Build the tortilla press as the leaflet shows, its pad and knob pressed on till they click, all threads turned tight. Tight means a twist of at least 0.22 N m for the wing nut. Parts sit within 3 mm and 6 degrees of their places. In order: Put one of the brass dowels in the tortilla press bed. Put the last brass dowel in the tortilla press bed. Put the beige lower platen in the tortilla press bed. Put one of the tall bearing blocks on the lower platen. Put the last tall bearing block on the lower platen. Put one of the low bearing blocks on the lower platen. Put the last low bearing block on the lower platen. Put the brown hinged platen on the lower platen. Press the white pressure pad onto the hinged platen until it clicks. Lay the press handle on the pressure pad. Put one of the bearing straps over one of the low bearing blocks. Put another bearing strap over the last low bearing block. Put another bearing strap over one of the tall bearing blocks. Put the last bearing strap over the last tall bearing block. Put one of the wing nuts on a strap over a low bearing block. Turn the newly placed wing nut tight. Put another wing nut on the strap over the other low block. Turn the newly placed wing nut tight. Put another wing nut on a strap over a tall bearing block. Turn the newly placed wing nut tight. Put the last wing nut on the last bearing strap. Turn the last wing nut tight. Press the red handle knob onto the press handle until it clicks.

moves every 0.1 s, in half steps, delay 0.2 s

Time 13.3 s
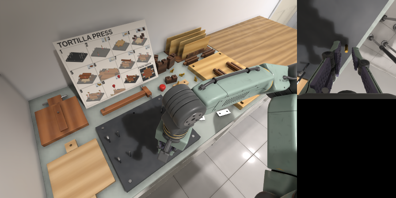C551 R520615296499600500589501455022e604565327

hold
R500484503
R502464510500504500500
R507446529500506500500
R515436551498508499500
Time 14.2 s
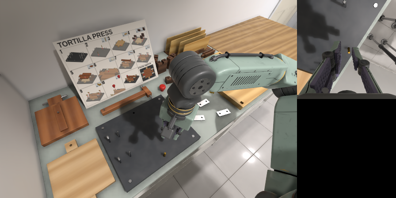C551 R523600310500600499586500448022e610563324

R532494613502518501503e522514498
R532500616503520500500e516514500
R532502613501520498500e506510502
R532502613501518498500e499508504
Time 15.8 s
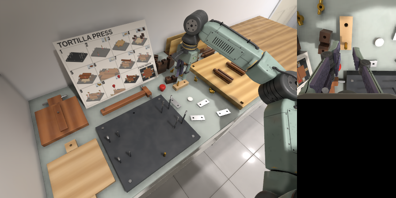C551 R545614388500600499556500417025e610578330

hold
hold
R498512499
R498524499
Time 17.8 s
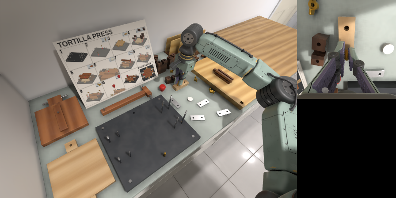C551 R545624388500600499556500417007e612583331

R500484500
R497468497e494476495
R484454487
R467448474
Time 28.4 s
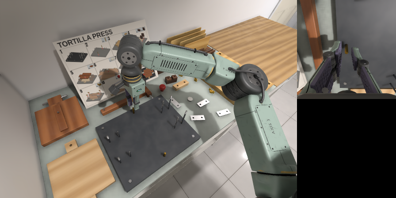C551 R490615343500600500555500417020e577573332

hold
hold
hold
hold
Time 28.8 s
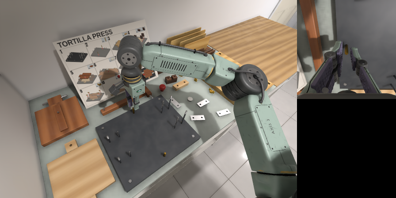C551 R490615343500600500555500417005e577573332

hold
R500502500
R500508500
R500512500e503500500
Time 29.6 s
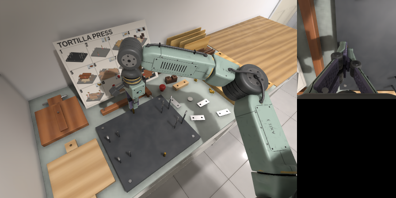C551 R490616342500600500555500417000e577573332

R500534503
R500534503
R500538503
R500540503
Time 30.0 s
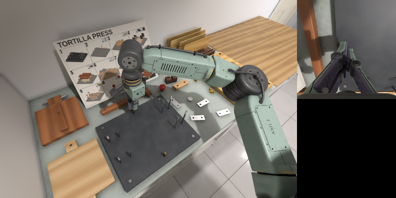C551 R489618342499600500555500417000e578575333

hold
hold
R499522502
R499508502
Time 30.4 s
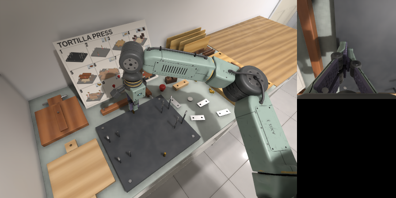C551 R490619342499600500555501417000e578575333

R499498502
R499488502500500500516
R500478500
R500474500e499480494
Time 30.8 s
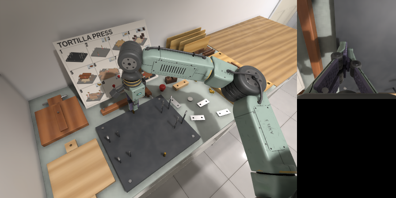C551 R489619343500600500555499417000e577575333

R500484500
hold
hold
hold
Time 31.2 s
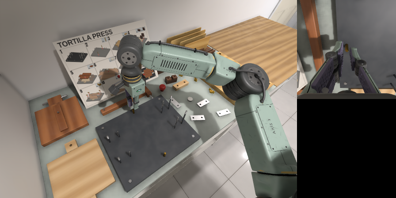C551 R489615343500600500555500417022e577572332

hold
hold
R490490497
R476482491
R454482481
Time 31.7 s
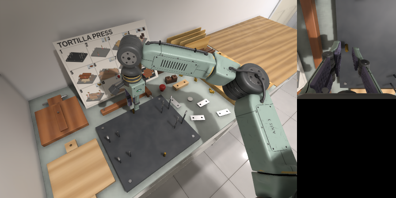C551 R489614342500600500555500417022e576572332

R435488476
R416494471
R408500467e410496474
R412502465
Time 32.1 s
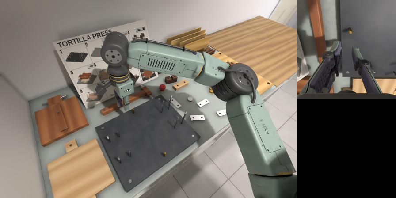C551 R475611337500600499555499417022e562571329

R420502469
R435508476
R448514481
R466518488
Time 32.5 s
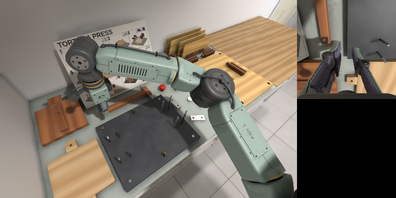C551 R458612331501600499555499417022e545572323

R481516492
R491510498
hold
hold
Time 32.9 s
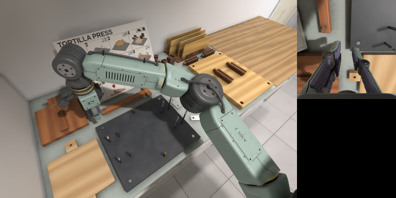C551 R453615329500600500555500417022e540574321

hold
B498502499
B494509496
B487518491
B481526487
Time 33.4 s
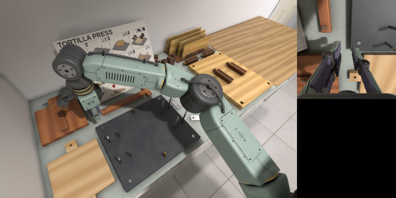C551 R453615329500600500555500416022e541574320

B477532485
B475535483
B475535483
B478531485
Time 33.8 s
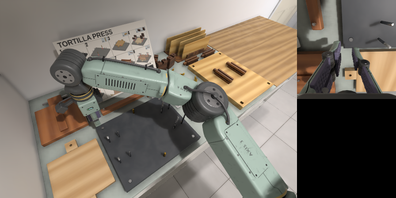C551 R454615320500600500551500414022e542574308

B482525488
B487518491
B494509496
hold
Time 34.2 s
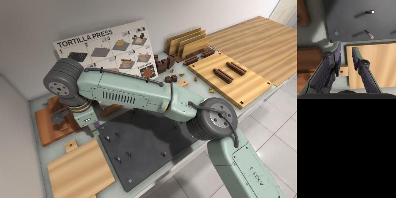C551 R455615313500600500548500412022e542574297

hold
hold
hold
hold
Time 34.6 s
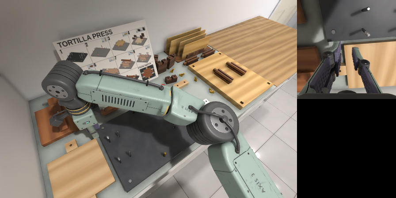C551 R455615312500600500547500412022e542574297

hold
R494490498500468500504
R485482496500434500508
R481484495500418500500
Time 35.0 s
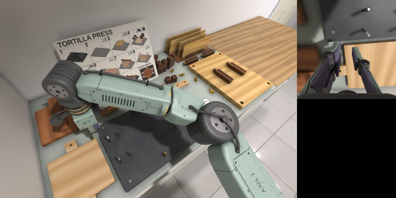C551 R454614312500600500555500417022e541574296

R479490494500416500507e474498487
R481494495500414500500e477498487
R479496494500414500504e477502487
R481500495500414500500e476506488
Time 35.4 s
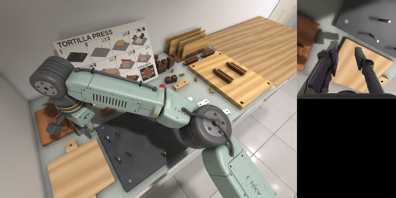C551 R450611311500600500594500466033e535574293

R481500495500414500505e482506488
R483500496500414500500e482506488
R483500496500412500505e482506488
R483502496502414501500e485504490
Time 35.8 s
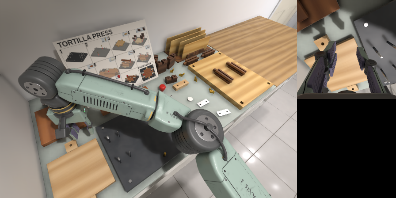C551 R446611309501600499595500530042e530575291

R483504496502414501504e485504490
R485504496500412500500e483504489
R485504496500414500504e483504489
R485504496500416500500e483504489
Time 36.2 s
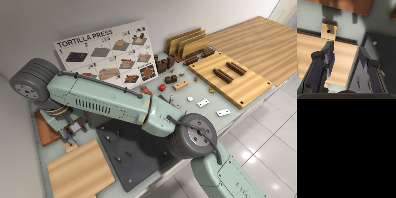C551 R442612308500600500557500582049e526576288

R484504495500414500505e482504488
R484504495500412500500e484504487
R485506496500412500500e486506489
R484506497500412500500e484506487
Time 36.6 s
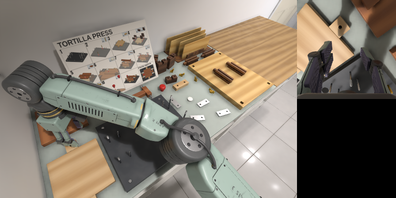C551 R439613307501600500488500599057e522577286

R484508497499414502500e486504489
R484508495499414502500
R487508497502414501500
R485510496502414501500
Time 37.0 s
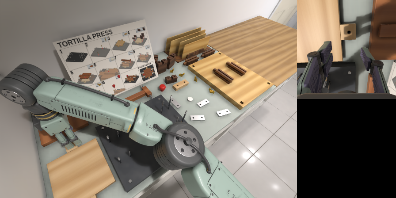C551 R436614307500600499435501576057e519578283

R485512496500416500500
R485514496500414500500
R487514497500414500500e492504488
R487516497500414500500e492502488
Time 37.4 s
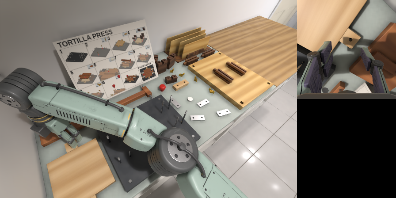C551 R433617306500600500402500522057e515580280

R488518496500416500500
R491524495500420500500
R494524501500434500500
R499514502499460502500
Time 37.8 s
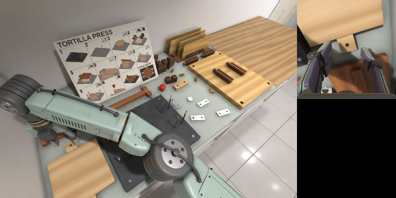C551 R430622305501600500411501455057e513582279

R500504500
hold
hold
R498512499
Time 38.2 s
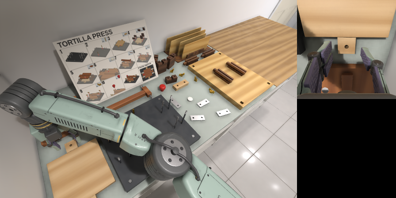C551 R430623305500600499417500445057e514583280

R500524500
R500532500
R500534500
R500528500
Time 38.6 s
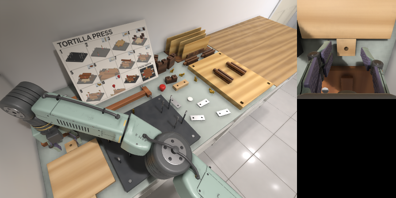C551 R430627305500600499417500445057e515586281

R500516500
R500508500
hold
hold
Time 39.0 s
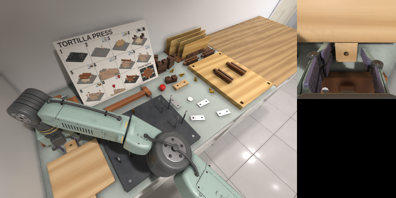C551 R430631305500600499417500445057e515588283

R501500498500500500460
R501500498500500500460
R500500500500500500460
R500500500500500500460
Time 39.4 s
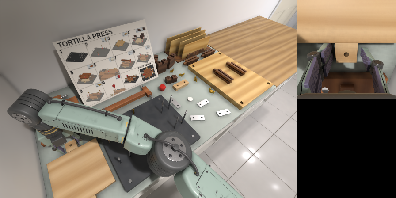C551 R430632305500600499417500445054e516588283

R500500500501500498460
R500500500500500500460e503494500
Re504490501
hold
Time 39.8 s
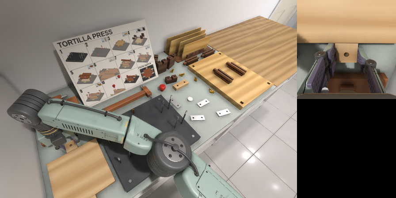C551 R430632305500600500417500445040e516588283

hold
hold
R501484498507500503500
R501468496514500508500
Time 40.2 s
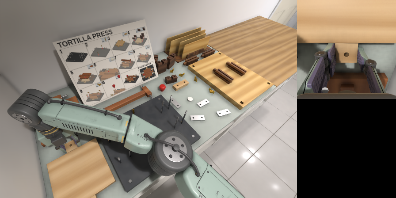C551 R430632305500600499417500445040e516587283

R505448494520500513500
R509434489525500517500
R511426483529500518500
R513422477529500518500
